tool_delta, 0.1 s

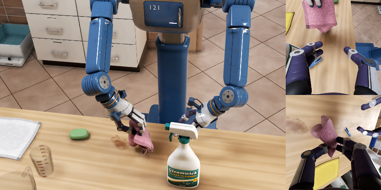R -66 986 948, 49 87 -5, 86 -49 -15, 7, tips 0 -12 145, 12 14 147, -12 12 146. L 86 1009 978, -69 71 13, 19 0 98, 54, tips 0 36 145, 12 -35 147, -12 -35 147. Camera 1113, -3 66 75, 100 5 0

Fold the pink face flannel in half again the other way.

R501502501490500501493t500504498i500495498m500498499 L500500500500500500501t500501500i500501500m500500500
